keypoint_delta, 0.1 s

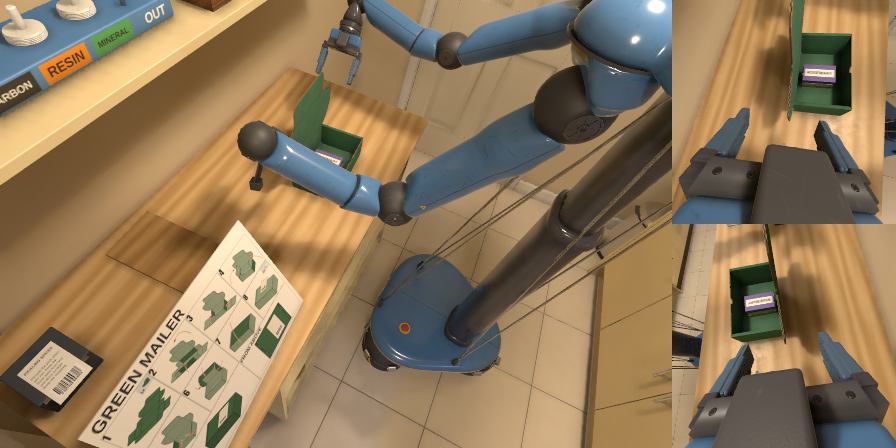R 55 677 1037, -28 74 -61, -93 -4 37, 94. L -87 677 686, 10 75 65, 90 21 -38, 94. Base. Camera 889, 7 82 57, 100 -9 0

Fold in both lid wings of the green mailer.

R500500499500501500500501501 L500500500504501498496501501 B500500500
